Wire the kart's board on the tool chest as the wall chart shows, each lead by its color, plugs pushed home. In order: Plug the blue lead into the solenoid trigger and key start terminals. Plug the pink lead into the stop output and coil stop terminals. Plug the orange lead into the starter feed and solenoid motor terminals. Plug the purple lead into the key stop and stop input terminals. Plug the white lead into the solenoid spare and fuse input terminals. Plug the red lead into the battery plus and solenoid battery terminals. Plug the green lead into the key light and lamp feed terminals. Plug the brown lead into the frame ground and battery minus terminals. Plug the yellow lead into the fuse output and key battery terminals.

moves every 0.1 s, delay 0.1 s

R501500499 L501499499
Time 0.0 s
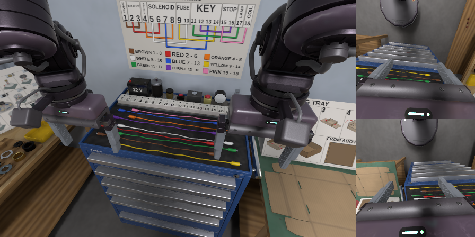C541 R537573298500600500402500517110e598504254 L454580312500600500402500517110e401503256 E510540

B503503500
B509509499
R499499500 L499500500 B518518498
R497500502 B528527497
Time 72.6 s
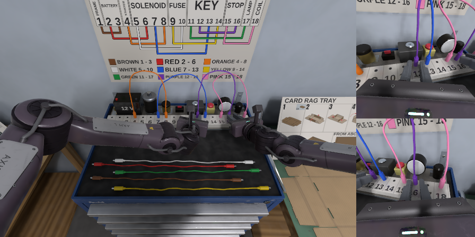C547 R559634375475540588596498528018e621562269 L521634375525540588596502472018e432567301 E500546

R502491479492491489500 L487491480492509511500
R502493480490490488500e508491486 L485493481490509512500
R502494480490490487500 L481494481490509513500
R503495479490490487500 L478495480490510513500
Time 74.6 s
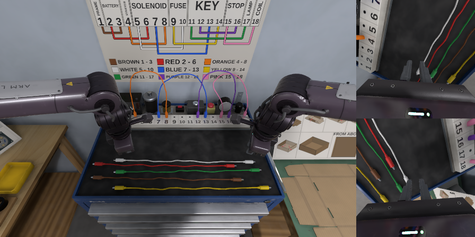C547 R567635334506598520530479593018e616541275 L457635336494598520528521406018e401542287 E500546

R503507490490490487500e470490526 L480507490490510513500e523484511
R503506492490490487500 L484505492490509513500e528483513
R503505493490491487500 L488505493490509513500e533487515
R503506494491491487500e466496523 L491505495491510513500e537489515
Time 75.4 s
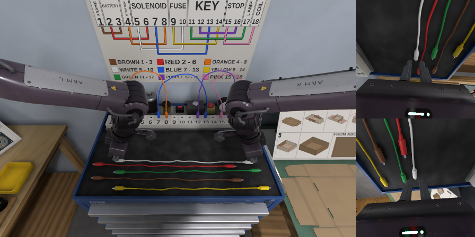C547 R569640329537593500500500600018e593535292 L447640331463593500499500400018e422534296 E500546

hold
hold
hold
hold
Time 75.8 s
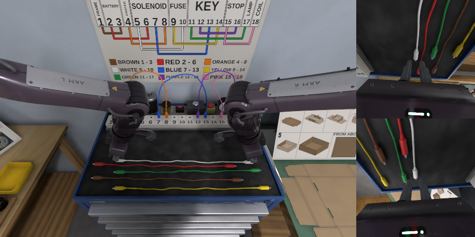C547 R569640329537593500500500600018e592535293 L447640331463593501499500400018e423534296 E500546

R500500499 L500500499
R501500499 L501500498
L501500498
hold
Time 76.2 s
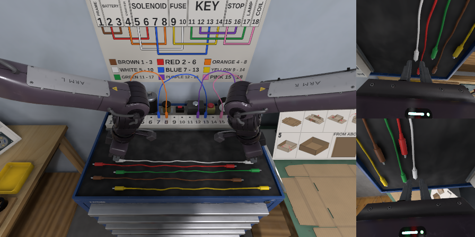C547 R569641329537593500500500600018e592535293 L447640331463593501499500400018e423534296 E500546

L500500499500500501500
hold
R499503499 L500503499
R496509498500502500500 L502509500
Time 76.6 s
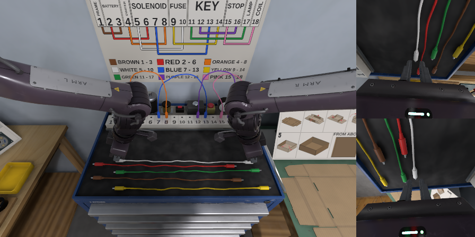C547 R569641329537593500500500600018e592536293 L448641331462593500499500400018e424534297 E500546

R495512498 L502513501
R497512499 L501512500
R499510499 L500507500
R500507498 L500502501
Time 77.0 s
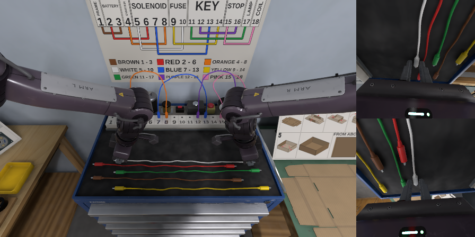C547 R568647329537593499502500600018e590539294 L448646331462593500499500400018e426538298 E500546

R500505498 L500501501
R500504499 L500503500
R500502499 L499505499
L499505499
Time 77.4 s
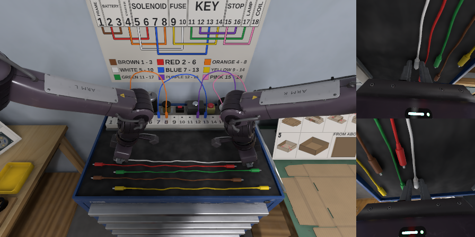C547 R568648329537593499502500600018e590540295 L448648332462593500499500400018e426539299 E500546

L500503500
hold
hold
R500501499500500500482 L500502500500501499482
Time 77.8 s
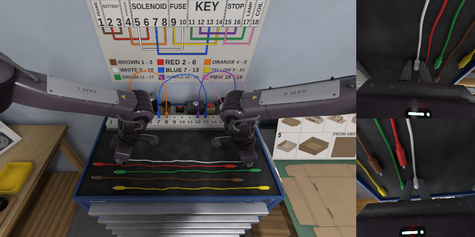C547 R568648330537593499502500600018e590540296 L448648333462593500499500400018e426539300 E500546

hold
hold
L500502499500500500500
hold
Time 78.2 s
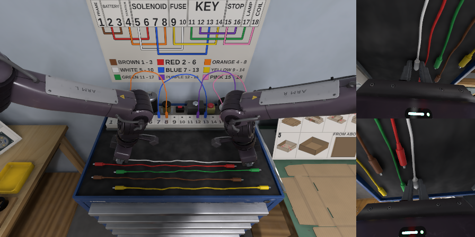C547 R568648330537593499502500600011e590540296 L448648333463593501498500400018e426539300 E500546

hold
hold
hold
L500502499
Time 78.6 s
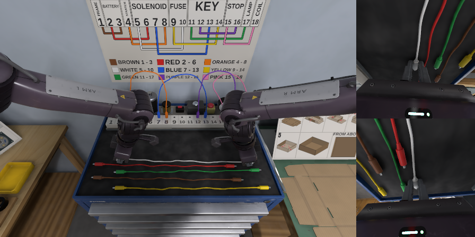C547 R568648330537593499502500600011e590540296 L448648333462593501498500400012e426539299 E500546

hold
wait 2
R500493500502502503500 L500493499503497496500
R499485500505505507500 L500485500505495493500
R498480499508508510500 L501481500507492490500
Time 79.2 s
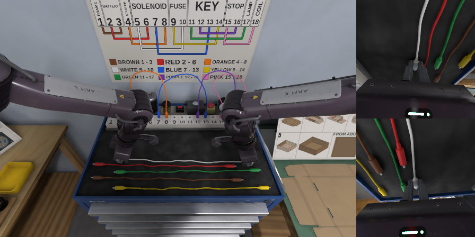C547 R568647329536593500503499600011e591539294 L448647332464593502500502400011e424538298 E500546

R498481499510509511500 L501481499509491488500
R497483501510509512500 L500482500510490487500
R495485503509510513500 L501485503510490487500
R493487506510510513500 L501487505509490487500
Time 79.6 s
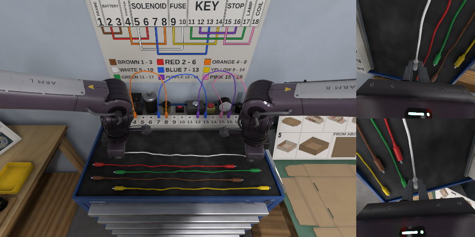C547 R567639330518598511519486597011e608537283 L449638334482598512517515403011e406534288 E500546

R491488508510509512500 L501488507509490487500e469511480
R490489509510509512500 L500489508510490487500e472514480
R487489510510509513500 L500490509510490488500e475511480
R486490511510510513500 L501490510510491488500e480510482
